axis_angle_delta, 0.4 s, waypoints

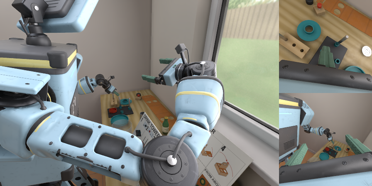R 415 -45 496, -44 89 -7, 81 43 41, 110. L 328 533 149, 61 22 -76, 34 -94 1, 0. Base. Camera 192 -586 641, 26 88 -40, 96 -29 -1

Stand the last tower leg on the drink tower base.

right position: 0.1 0.0 -0.2; rotation: 0.53 0.83 0.18 0.2
left position: -3.0 4.0 1.0; rotation: 0.88 0.34 0.33 0.2; gripper: 3.9
base: -0.1 0.0 0.0
